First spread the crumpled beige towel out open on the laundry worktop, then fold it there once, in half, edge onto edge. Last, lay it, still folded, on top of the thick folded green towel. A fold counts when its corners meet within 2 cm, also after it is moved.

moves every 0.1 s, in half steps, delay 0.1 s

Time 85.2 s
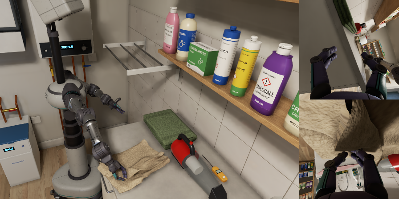C531 R480708413558579483551481584003t500492598i508505599m492507598e427663468 L463707552573508433471413459045t500529596i508472597m492472597e398711624

Ri500491498
R500500500t500513494i500491495m500490496
Rt500520489i500486491m500484492
Rt500525484i500481488m500479489
Ri500481489m500480489
R500496500498500499500
R501490496497500498500
R500486490495500497500
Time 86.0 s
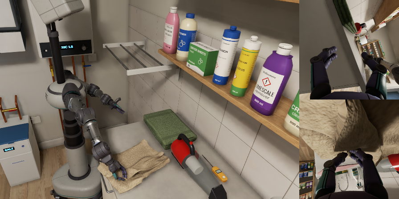C531 R480707413559579482551481584001t500493597i508505598m492506598e427662468 L463707551573508433471413459045t500529596i508472597m492472597e398711624

R499486484492500494500
R499492477489500492500
R499496470484500491500
R500498468484500491500
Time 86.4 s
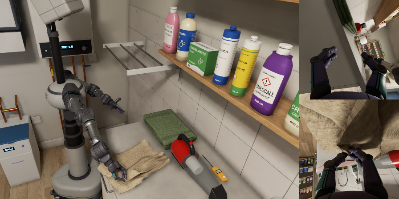C531 R480705409562575476551485585001t500493597i508505598m492506598e426665467 L463707551573508433471413459045t500529596i508472597m492472597e398711624

R501502471487500491500
R501502481490500493500e495548494 Le500498500
R498500486492500497500e495540497 Le500498500
Re497522498
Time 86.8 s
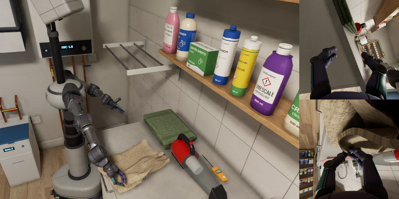C531 R480705404566569470550490586001t500493597i508505598m492506598e425674465 L463707551573508433471414459045t500529596i508472597m492472597e398711625

hold
R500498500
hold
hold
hold
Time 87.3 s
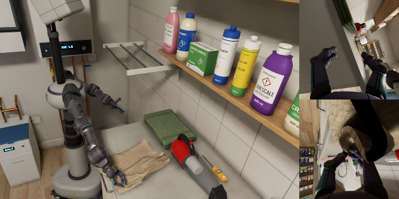C531 R480705403566569469550491586001t500493597i508505598m492506598e425675465 L463707551573508433471413459045t500529596i508472597m492472597e398711625

hold
Ri500482490
Rt500516490i500489493m500488493
R498500499t500500497i500503498m500502498
Rt500488499i500513499m500512499
Rt500486499i500515499m500513499
R500498500t500487500m500513500
Rt500494500i500507500m500506500
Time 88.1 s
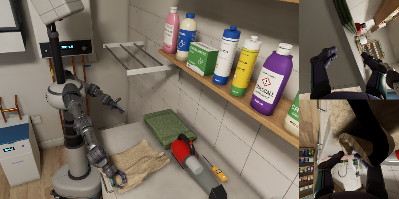C531 R479705403566569469550491586025t500481596i508517597m492517596e424675465 L463707551573508433471413459045t500529596i508472597m492472597e398711625

Ri500502500
hold
R498500499t500501500
R497500498
R495498497e498498499
R494498498e498496499
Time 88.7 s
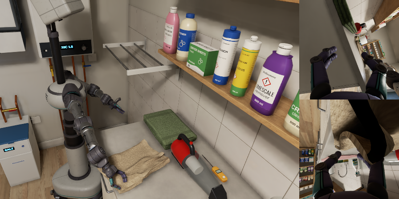C531 R479705403566569469550491586029t500480596i508520597m492520597e424675465 L463707551573508433471413459045t500529596i508472597m492472597e398711625

R494500498e498494499 Le500498500
R497500498e500496500
R497498498e498496499 Le502500501
R497496500e500492500 Le502500501
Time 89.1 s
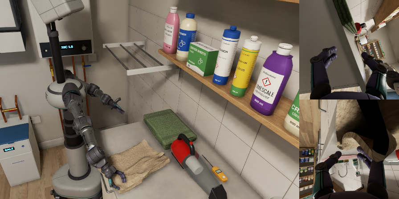C531 R478705402566569469550491586028t500480596i508520597m492520597e424674465 L463707551573508433471413459045t500529596i508472597m492472597e398710624

R503490510501498498500e507464505 Le497508498
R496478512500500500500e510428510
R485462514499502504500e511416522
R484452526498500510500t500498500i500502500m500502500e518416534
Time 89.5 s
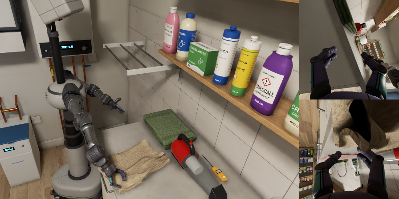C531 R478702404566569469550491586028t500480596i508520597m492520597e425662467 L463708551573508433471414459045t500529596i508472597m492472597e398711624

R492452543497498522500t500494500i500505500m500505500e528420551
R495456560496498534500t500491500i500508500m500508500
R497462567494496540500i500507500m500507500
R497468567495496543500i500505500
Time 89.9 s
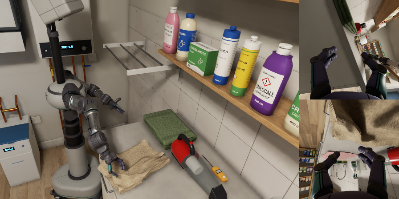C531 R476692414552579468549503587039t500474596i508525597m492525597e433646480 L463707551573508433471414459045t500529596i508472597m492472597e398711624

R498476552496498534500
R499484533497498522500
R499492516499498512500
hold
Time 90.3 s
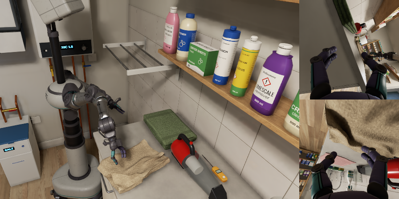C531 R475688424534588467545516588045t500471596i508528597m492528597e438643488 L463707551573508433471413459045t500529596i508472597m492472597e398711624

hold
hold
R500500503502502501500t500497500i500503500m500504500
R504504508503506502500t500493500i500507500m500507500
R506506516507510505500t500490500i500510500m500510500
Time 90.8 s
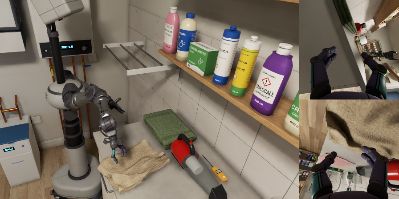C531 R476688424533589468546515587048t500470596i508529597m492529597e438643488 L463707551573508433471414459045t500529596i508472597m492472597e398711624

R507510522511512505500t500489500i500512500m500511500
R509512526513514506500t500488500i500512500m500512500
R510512527514516508500t500489500i500511500m500512500
R510512527514516508500t500493500i500508500m500509500
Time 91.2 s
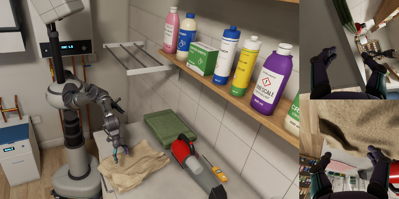C531 R477690429526593472554510584075t500457596i508543597m492542597e441645490 L463707551573508433471414459045t500529596i508472597m492472597e398711624

R508512527513516506500t500495500i500505500
R509512529513516506500
R509512529514516508500
R509512526514516508500
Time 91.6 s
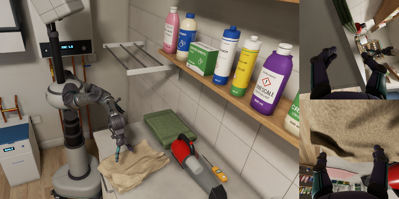C531 R480693435518596479563505577083t500450596i508550597m492550597e443648492 L463707551573508433471413459045t500529596i508472597m492472597e398711624

R509512526514516508500
R510512527513516506500
R510512527513516506500
R509514526513514506500
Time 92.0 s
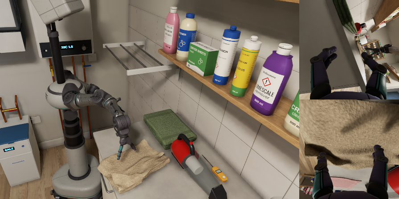C531 R482696441511599487572501569083t500450596i508550597m492550597e445652492 L463707551573508433471413459045t500529596i508472597m492472597e398711624

R507520522511512508500
R507528517511510508500
R506534512510508507500
R504538508508506506500
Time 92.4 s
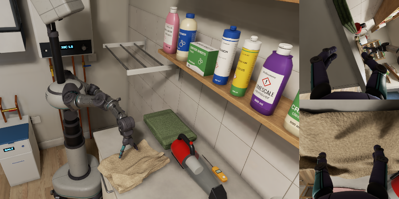C531 R484701446504600495578499563083t500450596i508550597m492550597e446657490 L463707551573508433471413459045t500529596i508472597m492472597e398711624

R503538507505504506500
R501528508504502505500
R501518508503502502500
R499510516502504501500
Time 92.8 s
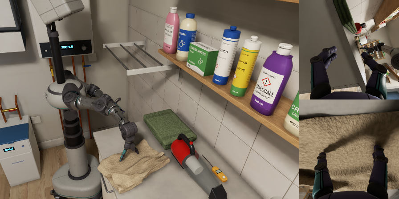C531 R484708447500600499580500561083t500450596i508550597m492550597e447661489 L463707551573508433471413459045t500529596i508472597m492472597e398711624

R497502525500506500500
R494500533500508500500t500501500e514480546
R492500536500510500500
R494500530500508500500i500499500
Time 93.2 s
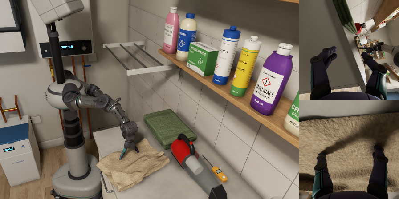C531 R484709453500600500583500556083t500449596i508550597m492550597e450657497 L463707551573508433471414459045t500529596i508472597m492472597e398711624

R496500519500506500500t500502500
R498500510
hold
hold
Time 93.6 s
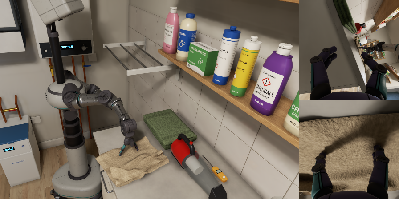C531 R483709457500600500585500553083t500450596i508549597m492549597e450655501 L463707551573508433471414459045t500529596i508472597m492472597e398711624

hold
R498500506500506500500m500499500
R497500515500512500500
R496500527500522500500
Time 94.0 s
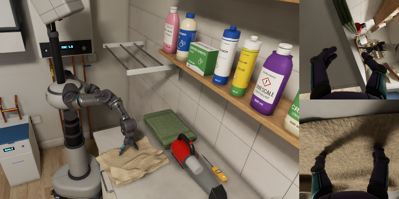C531 R483709458500600500587500549083t500450596i508549597m492549597e450655502 L463707551573508433471414459045t500529596i508472597m492472597e398711624

R494500537500530500500t500500501
R492500543502536501500
R492500546502540501500
R495502543500540500500
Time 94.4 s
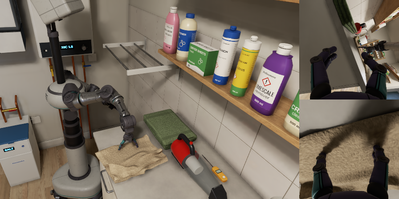C531 R482709467500600500597500525083t500450596i508549597m492549597e451652511 L463707551573508433471414459045t500529596i508472597m492472597e398711624

R495502538500540500500e502500543
R497500532500540500500i500501499e504504537
R498500528500540500500e501504530
R500500524500540500500t500501500e500504524
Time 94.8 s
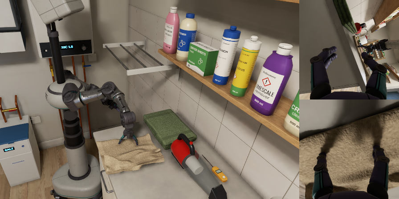C531 R481709474500600500600500495083t500450596i508548597m492549596e451652519 L463707551573508433471413459045t500529596i508472597m492472597e398711624

R500500524500540500500e501504523
R501502523500540500500e500504522
R502502521500540500500i500501500e499504519
R506500519500540500500e501508516
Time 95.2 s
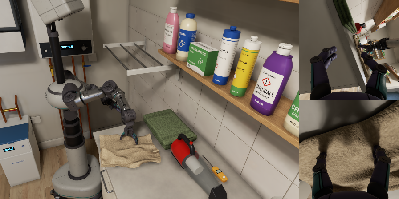C531 R481709479500600500594500466083t500451596i508549596m492550596e451653524 L463707551573508433471413459045t500529596i508472597m492472597e398711624

R509500516500540500500e502510514
R510500514500540500500t500499500e502510511
R508500513500540500500i500501500e501508508
R509500511500540500500t500499499e501510508
